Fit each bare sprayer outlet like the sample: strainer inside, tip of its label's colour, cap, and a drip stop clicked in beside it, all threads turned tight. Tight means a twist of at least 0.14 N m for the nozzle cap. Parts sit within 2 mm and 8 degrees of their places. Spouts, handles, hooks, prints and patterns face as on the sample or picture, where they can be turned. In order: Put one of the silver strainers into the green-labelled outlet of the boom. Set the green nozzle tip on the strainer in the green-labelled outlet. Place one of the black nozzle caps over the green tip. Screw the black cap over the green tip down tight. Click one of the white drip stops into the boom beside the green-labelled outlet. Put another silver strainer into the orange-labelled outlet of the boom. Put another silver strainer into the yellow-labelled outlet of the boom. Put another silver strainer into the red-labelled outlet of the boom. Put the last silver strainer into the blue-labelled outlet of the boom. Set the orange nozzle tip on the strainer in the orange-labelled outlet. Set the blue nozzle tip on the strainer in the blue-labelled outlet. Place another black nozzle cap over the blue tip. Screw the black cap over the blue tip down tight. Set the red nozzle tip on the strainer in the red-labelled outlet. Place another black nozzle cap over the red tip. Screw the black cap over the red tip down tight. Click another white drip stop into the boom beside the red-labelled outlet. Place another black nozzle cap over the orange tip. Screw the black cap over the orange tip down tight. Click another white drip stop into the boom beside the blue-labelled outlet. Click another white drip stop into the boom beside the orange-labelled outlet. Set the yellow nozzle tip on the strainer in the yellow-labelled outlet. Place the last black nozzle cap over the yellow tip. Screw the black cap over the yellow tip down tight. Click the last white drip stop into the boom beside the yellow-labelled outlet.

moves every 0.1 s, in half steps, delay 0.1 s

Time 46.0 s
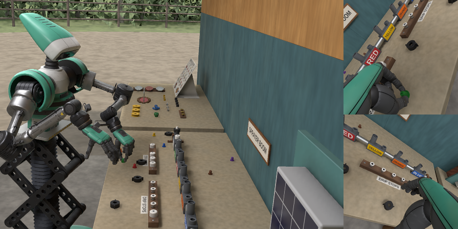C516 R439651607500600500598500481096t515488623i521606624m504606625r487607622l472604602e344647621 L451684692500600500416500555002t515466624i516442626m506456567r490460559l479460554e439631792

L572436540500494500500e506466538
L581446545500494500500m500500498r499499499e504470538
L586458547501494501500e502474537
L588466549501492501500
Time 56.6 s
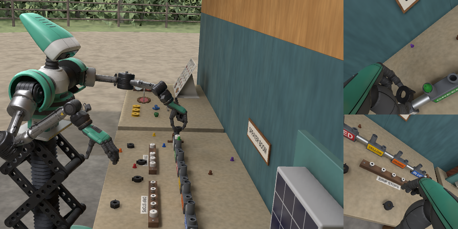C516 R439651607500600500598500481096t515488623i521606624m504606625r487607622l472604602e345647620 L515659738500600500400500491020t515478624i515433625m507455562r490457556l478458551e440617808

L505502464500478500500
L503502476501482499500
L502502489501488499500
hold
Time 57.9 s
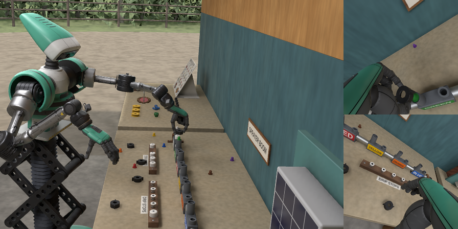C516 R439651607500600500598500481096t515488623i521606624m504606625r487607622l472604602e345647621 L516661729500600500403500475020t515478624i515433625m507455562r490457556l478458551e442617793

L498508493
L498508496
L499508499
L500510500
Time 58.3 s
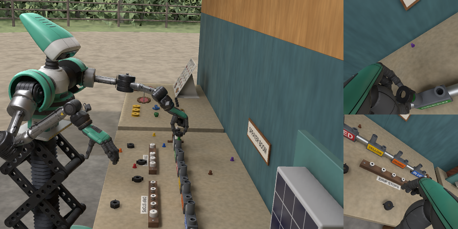C516 R439651607500600500598500481096t515488623i521606624m504606625r487607622l472604602e345647621 L516663728500600500403500475020t515478624i515433625m507455562r490457556l478458551e442617792

L500510500
L500510500
L500510500
L500510500
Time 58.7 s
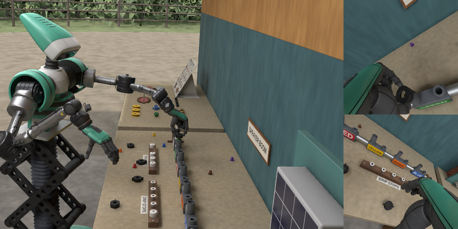C516 R439651607500600500598500481096t515488623i521606624m504606625r487607622l472604602e345647621 L516665728500600500403500475020t515478624i515433625m507455562r490457556l478458551e442618792

L499510501
L499510501
L500510500
L500508500
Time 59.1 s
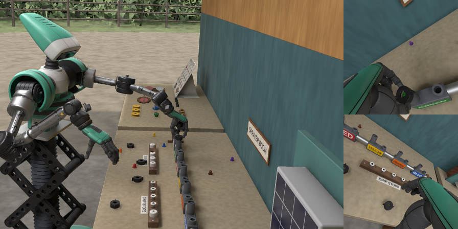C516 R439651607500600500598500481096t515488623i521606624m504606625r487607622l472604602e345647621 L516667728500600500403500475020t515478624i515433625m507455562r490457556l478458551e442619792

L500508500
L500510500
L500508500
hold
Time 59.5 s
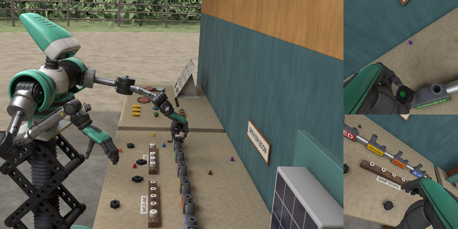C516 R439651607500600500598500481096t515488623i521606624m504606625r487607622l472604602e345647621 L516669728500600500403500475020t515478624i515433625m507455562r490457556l478458551e442620792

hold
L500504500500514500500
L500504500500530500500
L500504500500536500500
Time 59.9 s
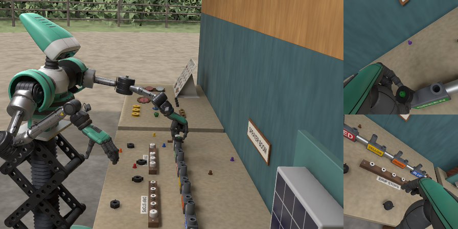C516 R439651607500600500598500481096t515488623i521606624m504606625r487607622l472604602e345647621 L516669728500600500402500478020t515478624i515433625m507455562r490457556l478458551e442620793

L500504500500538500500
L500504500500538500500
L500504500500536500500t501486497i502512497e497498527
L500504500500522500500t500495499i500504499
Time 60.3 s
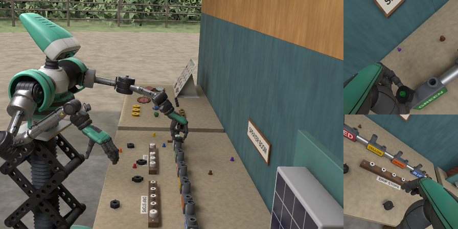C516 R439651607500600500598500481096t515488623i521606624m504606625r487607622l472604602e345647621 L516669728500600500400500505020t516478624i515433625m507455562r490457556l478458551e441621799

Lt500501500i500499500
Lt500501500i500499500
Lt500502500i501498500
Lt500502500i500498500
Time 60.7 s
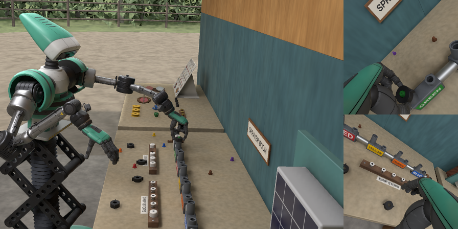C516 R439651607500600500598500481096t515488623i521606624m504606625r487607622l472604602e344647621 L516669728501600500401501514022t516480624i515431626m507455562r490457556l478458551e441620801

Lt500505500i500493500m500501502r500501501l500501501
Lt500510500i500488500m500501506r500503503
Lt500513500i500485500m499500507r500502506l500501504
Lt500509500m499500506r500501504l501503505
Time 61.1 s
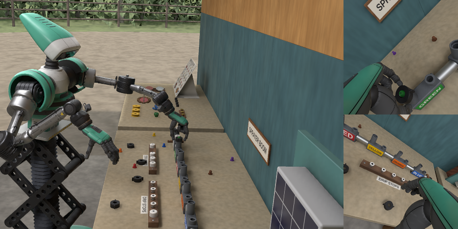C516 R439651607500600500598500481096t515488623i521606624m504606625r487607622l472604602e345647621 L516670728500600500401500514030t516485624i515424626m507456564r490459557l478459551e441620801

Lm500500506r500500503l501501506
Lm500501505r500500502
L496498499r500500502l500499503
L475496489r500500502l500500502
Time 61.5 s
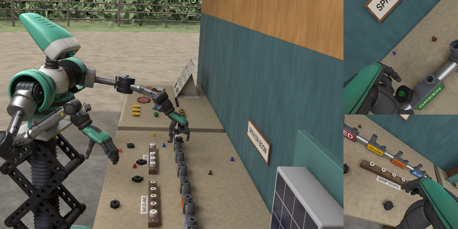C516 R439651607500600500598500481096t515488623i521606624m504606625r487607622l472604602e345647621 L516670728500600500401500514044t516494624i515414626m506456573r490460562l479461557e441620801

L453496477500498500500r500500502
L450496475500496500500r500500502
L458498481t499499500r500500502
L461500492500496503500
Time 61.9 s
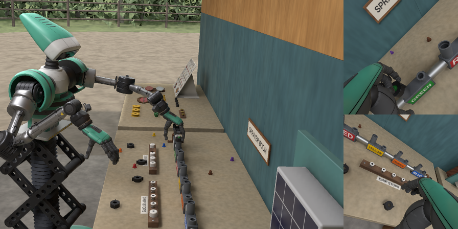C516 R439651607500600500598500481096t515488623i521606624m504606625r487607622l472604602e345647621 L509669724501600500401501513045t516494624i515412625m506457574r490460564l478461559e441621802

L461502505
L464500516500496500500i499502500
L470500527500496500500i499503500
L485500535500496500500i499503500e494494534
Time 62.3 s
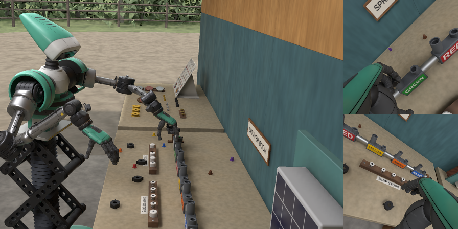C516 R439651607500600500598500481096t515488623i521606624m504606625r487607622l472604602e345647621 L501669724500600500401500510044t515493624i516411625m506457574r490460566l478461559e440622805

L497500540500496500500
L509500538501496501500i499502500
L519500533500496503500
L530500524500496500500
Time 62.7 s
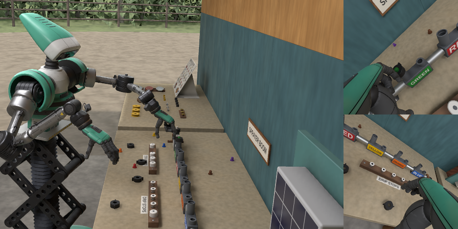C516 R439651607500600500598500481096t515488623i521606624m504606625r487607622l472604602e345647621 L499669731500600500400500508043t515493624i515415626m506457574r490460566l478461559e438621812

L536500513500494500500
L538500499i499498500
L538500488500496500500
L531500477500496500500i500497500
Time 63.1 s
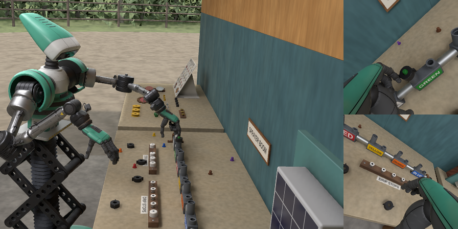C516 R439651607500600500598500481096t515488623i521606624m504606625r487607622l472604602e345647621 L505670735500600500400500505042t515493624i515416626m506457574r490460566l478461559e439621810

L522500466500496500500i500496499
L510500458499496499500i501496499
L498500458500496497500
L485500463501496499500
